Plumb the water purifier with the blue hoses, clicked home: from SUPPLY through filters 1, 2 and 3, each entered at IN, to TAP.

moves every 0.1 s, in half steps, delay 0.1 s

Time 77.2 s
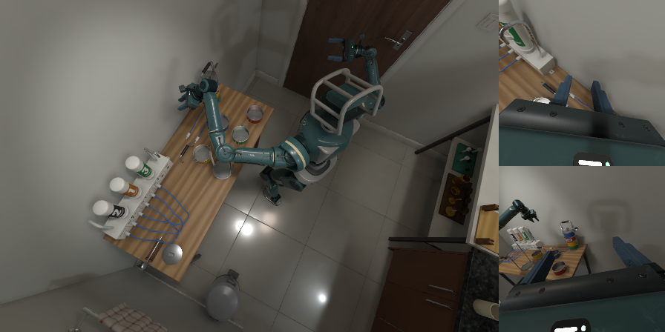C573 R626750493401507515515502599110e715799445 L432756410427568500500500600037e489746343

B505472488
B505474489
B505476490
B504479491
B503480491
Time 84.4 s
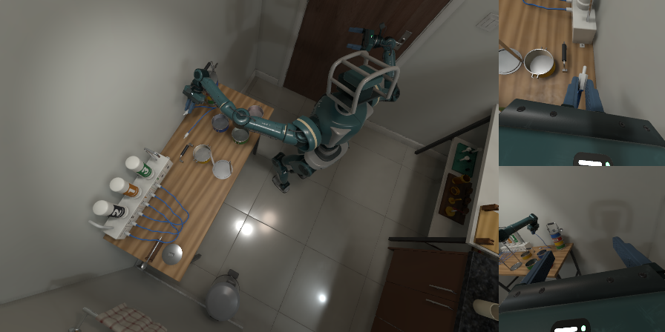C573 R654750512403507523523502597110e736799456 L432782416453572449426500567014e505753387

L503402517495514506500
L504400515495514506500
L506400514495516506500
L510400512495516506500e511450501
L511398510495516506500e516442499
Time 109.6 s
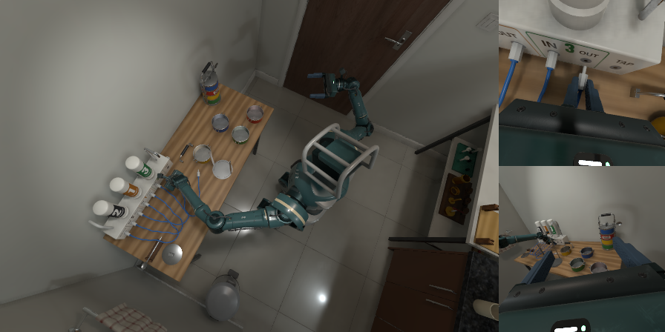C573 R591750431400507498498502600110e685799396 L401835330450582527547500588014e478768264

L491502505
L493500505
L492500503
L492500503
L491500505
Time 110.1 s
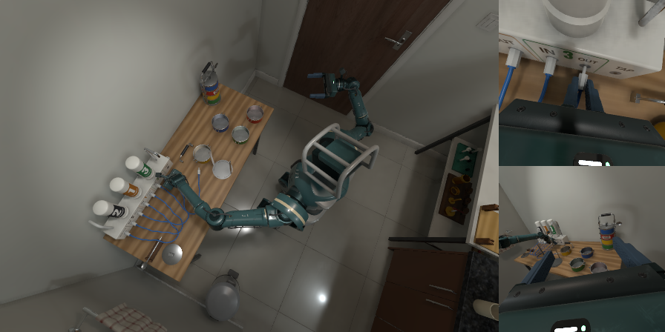C573 R591750431400507498498502600110e685799396 L398835332450582527547500588014e478769267

L493500505
hold
hold
hold
L488500507
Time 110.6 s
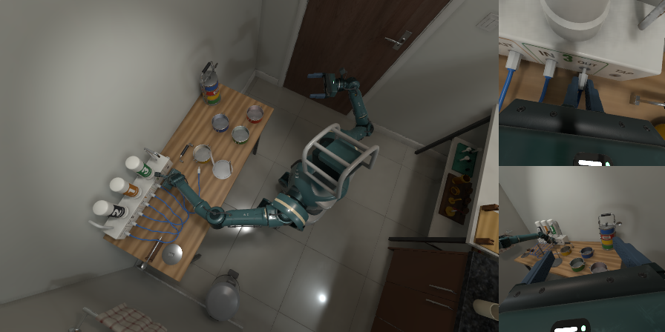C573 R591750431400507498498502600110e685799396 L398835332450582527547500588014e478769268

L479500512
L472500516
L470500516
L464500518
L464500518
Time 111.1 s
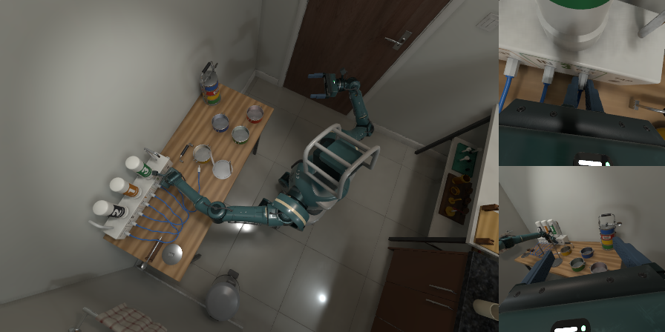C573 R592749430400507498498501600110e685799396 L395835333452584525547500588014e478771276

hold
L468500516
L492510503500500500500 B500500500
hold
hold
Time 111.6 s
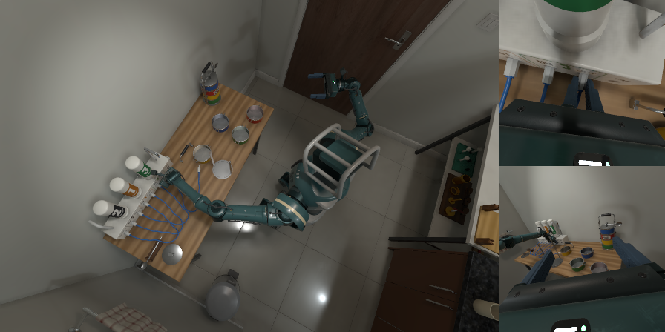C573 R592749430400507498498502600110e685799396 L395835333453585525547500588014e478771275

hold
hold
L494510504
L496508503
L497508501
L499506502
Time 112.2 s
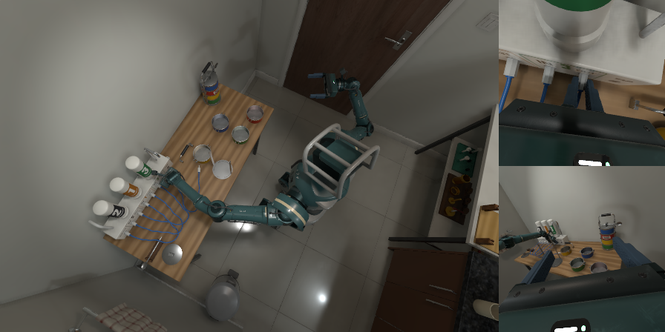C573 R592750430400507498498502600110e685799396 L395835333453585525547500589014e478771275

L500504500
L501504498500500500500
L507504495502500505500
L512504494503502508500
L512502494503502504500
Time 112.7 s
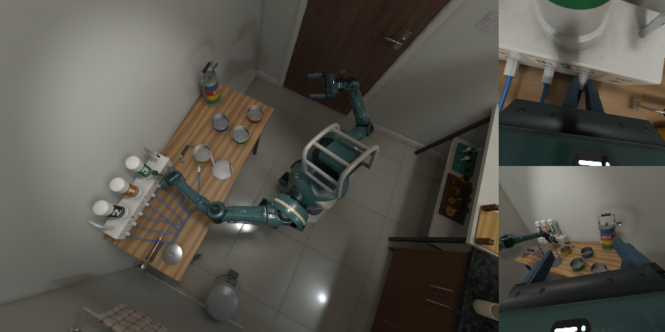C573 R591750431400507498498502600110e685799396 L395835333450583526547500588014e478770271

L512502494
hold
hold
L512504494498500499523
hold
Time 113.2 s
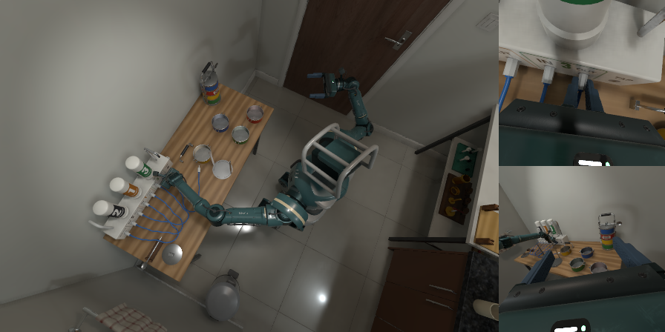C573 R591750431400507498498502600110e685799396 L396836333450583526547500588020e478770270

hold
hold
hold
hold
L505490498500502500500
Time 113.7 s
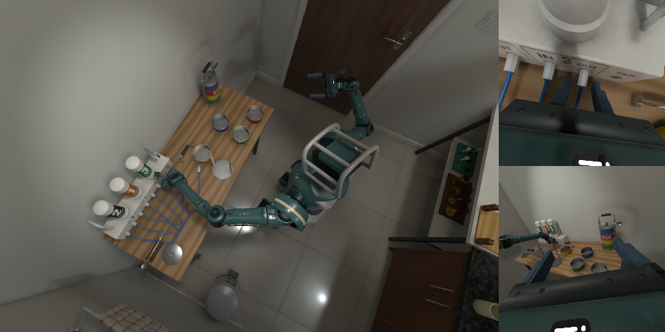C573 R591750431400507498498502600110e685799396 L397836332450582526547500588037e478770270

L520472496502506501500
L531462495503514504500
L543468499504524506500
L548478506505530507500
L548488510507534508500
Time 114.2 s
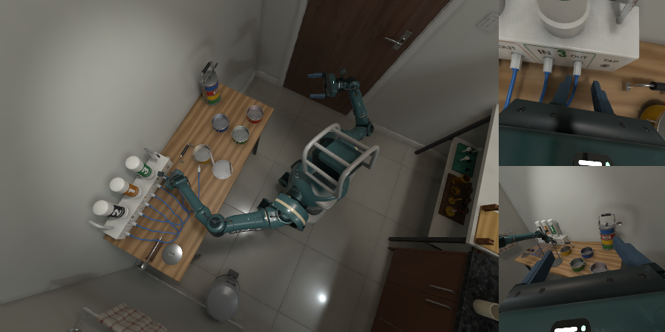C573 R591750431400507498498502600110e685799396 L406828332452579537561500580037e479766256

L548494512507534508500
L548500512508534506500
L548504512506534505500
L548506512507534503500
L547506514509534504500
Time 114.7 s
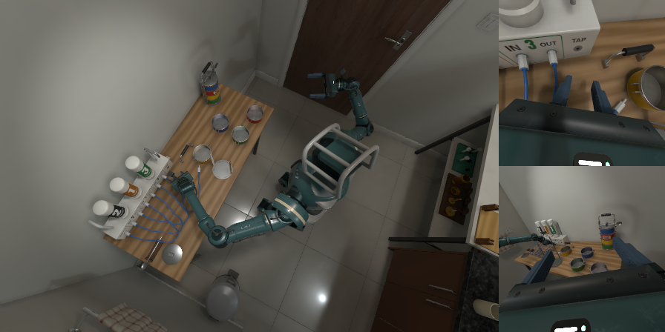C573 R591750431400507498498502600110e685799396 L419828335462573556583500556037e482767246

L546508511509532504500
L547508514509532504500
L547508514509534504500
L547510514510536503500
L546510511510534503500
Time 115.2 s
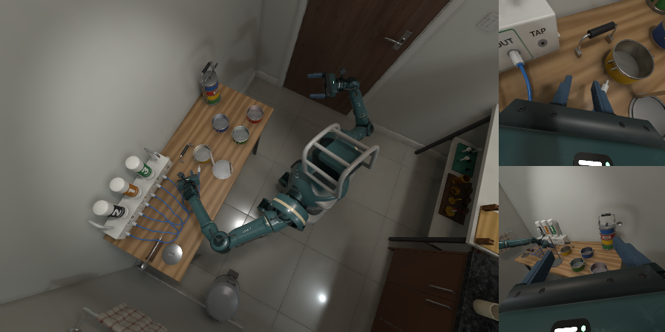C573 R591750431400507498498502600110e685799396 L432830339479567572596499528037e484771241

L548514512510534503500
L547516514511534501500
L541520516511530501500
L529524514508522502500
L517522511504514502500
